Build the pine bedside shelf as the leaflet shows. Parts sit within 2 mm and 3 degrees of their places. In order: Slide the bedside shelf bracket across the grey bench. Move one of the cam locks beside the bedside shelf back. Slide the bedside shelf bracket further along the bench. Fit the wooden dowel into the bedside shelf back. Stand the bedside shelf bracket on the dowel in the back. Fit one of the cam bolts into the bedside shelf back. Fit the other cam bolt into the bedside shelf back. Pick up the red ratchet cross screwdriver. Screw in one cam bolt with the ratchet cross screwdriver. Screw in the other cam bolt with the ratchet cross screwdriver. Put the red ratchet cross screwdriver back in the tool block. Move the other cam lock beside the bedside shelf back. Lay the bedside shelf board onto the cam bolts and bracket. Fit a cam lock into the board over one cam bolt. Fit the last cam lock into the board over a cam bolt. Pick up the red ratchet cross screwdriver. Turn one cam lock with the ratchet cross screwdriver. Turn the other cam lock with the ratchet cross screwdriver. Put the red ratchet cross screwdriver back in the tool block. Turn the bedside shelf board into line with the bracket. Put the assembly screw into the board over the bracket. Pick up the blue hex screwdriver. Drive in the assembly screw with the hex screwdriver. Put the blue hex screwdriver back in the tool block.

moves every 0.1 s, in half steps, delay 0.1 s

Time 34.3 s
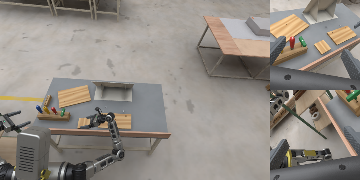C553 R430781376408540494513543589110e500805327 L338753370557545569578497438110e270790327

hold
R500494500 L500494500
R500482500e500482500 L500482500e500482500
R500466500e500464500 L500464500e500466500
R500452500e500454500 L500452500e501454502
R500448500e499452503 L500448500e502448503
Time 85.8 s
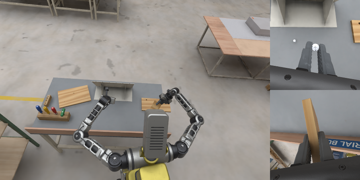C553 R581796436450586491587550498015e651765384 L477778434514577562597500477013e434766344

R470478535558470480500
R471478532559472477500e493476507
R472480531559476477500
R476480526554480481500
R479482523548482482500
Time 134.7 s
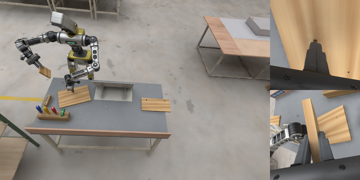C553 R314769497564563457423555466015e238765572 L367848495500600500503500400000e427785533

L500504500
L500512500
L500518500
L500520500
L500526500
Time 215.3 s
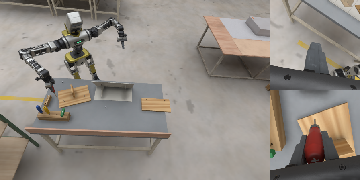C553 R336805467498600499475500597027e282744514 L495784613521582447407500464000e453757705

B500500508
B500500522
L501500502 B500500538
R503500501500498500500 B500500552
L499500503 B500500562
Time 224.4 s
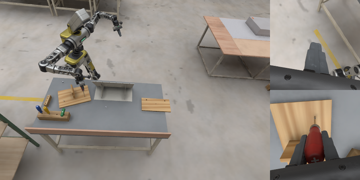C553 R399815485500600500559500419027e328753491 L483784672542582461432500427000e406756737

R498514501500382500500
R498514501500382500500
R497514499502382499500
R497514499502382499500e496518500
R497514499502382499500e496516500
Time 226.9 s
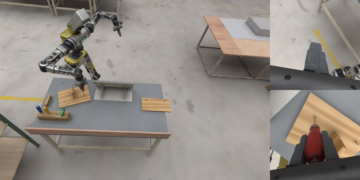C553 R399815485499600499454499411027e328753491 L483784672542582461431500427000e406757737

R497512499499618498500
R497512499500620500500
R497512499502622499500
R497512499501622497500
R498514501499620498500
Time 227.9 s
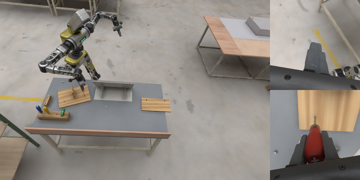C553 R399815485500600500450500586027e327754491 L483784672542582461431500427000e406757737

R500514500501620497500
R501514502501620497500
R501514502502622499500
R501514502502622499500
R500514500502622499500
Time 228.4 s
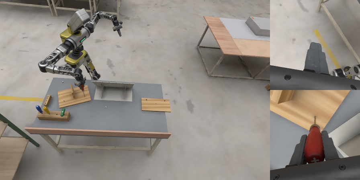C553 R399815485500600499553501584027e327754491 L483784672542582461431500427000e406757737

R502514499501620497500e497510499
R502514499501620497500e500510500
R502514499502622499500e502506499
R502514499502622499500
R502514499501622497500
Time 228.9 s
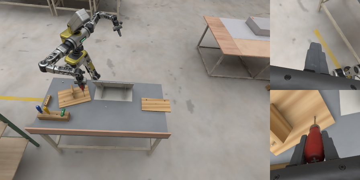C553 R399815485500600500600500491027e328753491 L483784672542582461431500427000e406757737

R502514499499622498500
R501514497501622497500
R501514497501606497500
R500514500502524499500
R500514500502436499500
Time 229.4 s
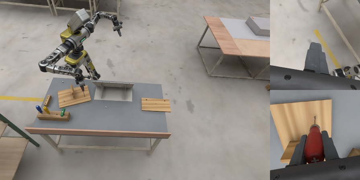C553 R399815485500600500542500409027e328753491 L483784672542582461431500427000e406757737

R498514501502394499500
R498514501502384499500
R498514501502382499500
R498514501502382499500
R497514499502382499500e493520500
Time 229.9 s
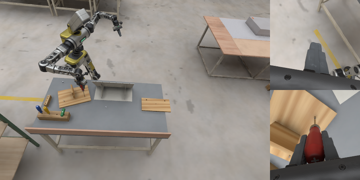C553 R399815485500600500596500471027e328752491 L483784672542582461431500427000e406757737

R497514499502380499500
R497514499502380499500
R497514499500382500500
R499514498500382500500
R499514498502382499500
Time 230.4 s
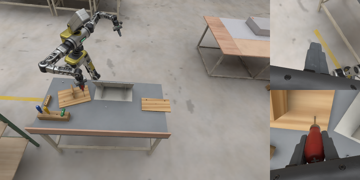C553 R399815485500600499569500572027e327754491 L483784672542582461431500427000e406757737

R498514497502382499500
R499514498502382499500
R501514497500382500500
R501514497500382500500
R501514497502382499500e502508499
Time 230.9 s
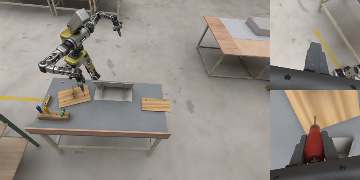C553 R399815485500600500468500595027e327754491 L483784672542582461431500427000e406757737

R501514497502382499500e500508500
R501514497500382500500e502506499
R502514499500388500500
R502514499500430500500
R499514498502474499500
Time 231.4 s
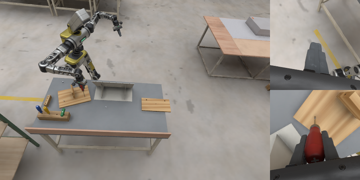C553 R399815485499600500401500517027e328754491 L483784672542582461432500427000e406757737

hold
hold
R500512500500452500500
R502512499500404500500
R502512499500384500500
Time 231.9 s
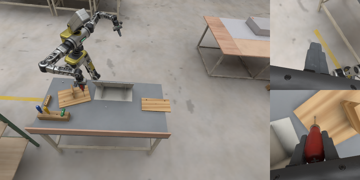C553 R399815484500600500400500492027e328754491 L483784672542582461432500427000e406757737

R500512500502382499500
R500512500502382499500
R500512500500398500500
R500514500500478500500
R499514498499566498500
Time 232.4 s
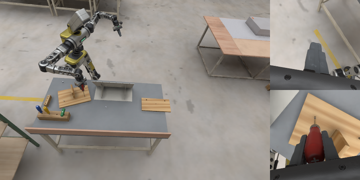C553 R399815485500600500457500410027e328753491 L483784672542582461432500427000e406757737

R499514498501610497500e497518499
R499514498501618497500
R497514499501620497500
R497514499501622497500
R497514499502622499500
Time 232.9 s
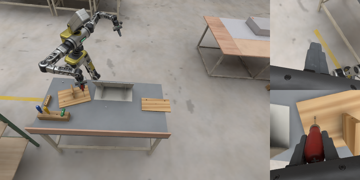C553 R399815485500600499404500473027e328754491 L483784672542582461431500427000e406757737

R499514498502622499500
R498514501502622499500
R498514501500622500500
R498514501500622500500
R498514501501622497500
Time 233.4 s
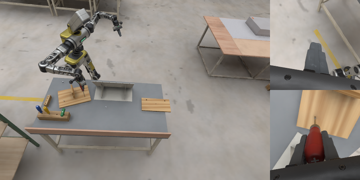C553 R399815485500600500432500573027e327754491 L483784672542582461431500427000e406757737

R498514501501622497500
R501514502502622499500
R501514502502622499500e502506499
R501514502502622499500e497512499
R500514500501622497500
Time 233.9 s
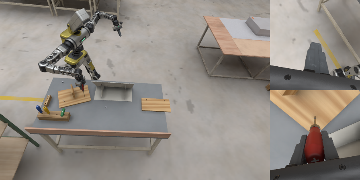C553 R399816485499600499534501594027e328754491 L483784672542582461431500427000e406757737

R500514500501622497500
R502514499501622497500
R502514499502622499500
R502514499502622499500
R502514499501622497500
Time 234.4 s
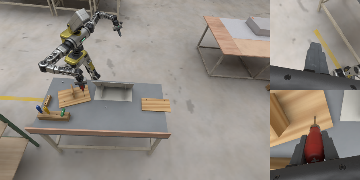C553 R399816485500600500599500513027e328753491 L483784672542582461431500427000e406757737

R502514499499622498500
R502514499501622497500e500506500
R501514497501622497500e497514499
R501514497501606497500
R499514498502524499500
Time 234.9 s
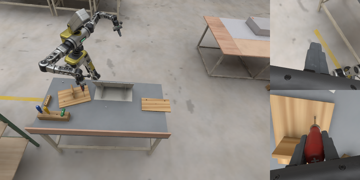C553 R399816485500600499557500418027e328753491 L483784672542582461432500427000e406757737

R500514500502438499500
R498514501502394499500
R498514501502384499500
R498514501502382499500
R498514501502380499500
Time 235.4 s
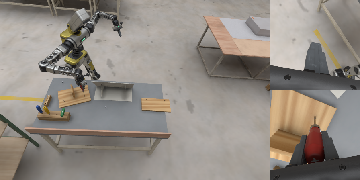C553 R399816485500600500587500451027e328753491 L483784672542582461431500427000e406757737

R497514499502380499500
R497514499502382499500
R497514499502382499500
R499514498500382500500e494518499
R499514498500382500500e496516500
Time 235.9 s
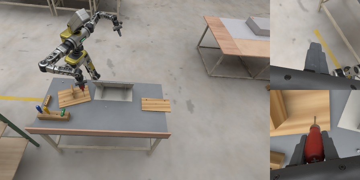C553 R399816485500600500583500556027e327753491 L483784672542582461432500427000e406757737

R499514498502382499500
R498514497502382499500
R499514498502382499500
R499514498502382499500
R501514497500380500500
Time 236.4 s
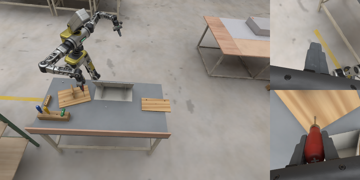C553 R399816485500600500489500599027e327755491 L483784672542582461431500427000e406757737

R501514497500380500500
R501514497502382499500
R501514497502382499500
R502514499500382500500
R502514499500382500500
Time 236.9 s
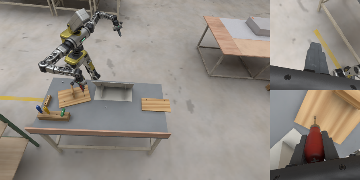C553 R399816484500600500407500535027e328754491 L483784672542582461431500427000e406757737

R502514499500382500500
R502514499502382499500e497512499
R500514500502382499500
R500514500502382499500
R500514500502398499500
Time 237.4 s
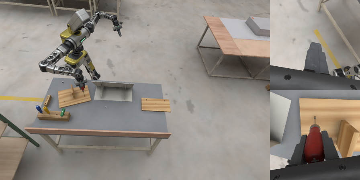C553 R399816485499600500425499433027e328753491 L483784672542582461431500427000e406757737

R500514500499478498500
R499514498499566498500
R498516497501610497500
R498516497501620497500
R499516498499622498500
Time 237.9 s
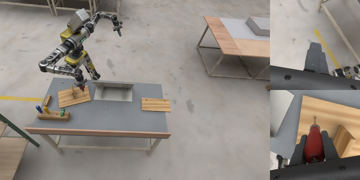C553 R399816485500600500424500435027e328753491 L483784672542582461431500427000e406757737

R499516498500622500500
R497516499502622499500
R497516499501622497500
R498518501501622497500e493518500
R498518501502624499500e497516499
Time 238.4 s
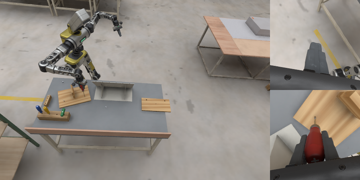C553 R399816485500600500407500537027e328753491 L483784672542582461431500427000e406757737

R498518501502624499500
R498518501501622497500
R498518501501622497500
R500518500501616497500
R500518500502574499500
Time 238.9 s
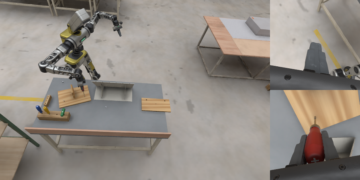C553 R399816485500600499491501600027e327755491 L483784672542582461431500427000e406757737

R500518500502530499500
hold
hold
R500518500502508499500
R500518500502514499500
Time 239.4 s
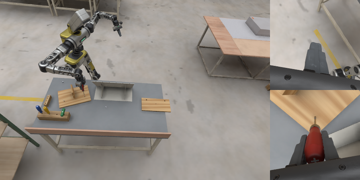C553 R399816485499600499522501597027e328754491 L483784672542582461432500427000e406757737

R499518498502532499500
R499518498501548497500
R500518500501556497500
R500518500501558497500
R500518500502560499500
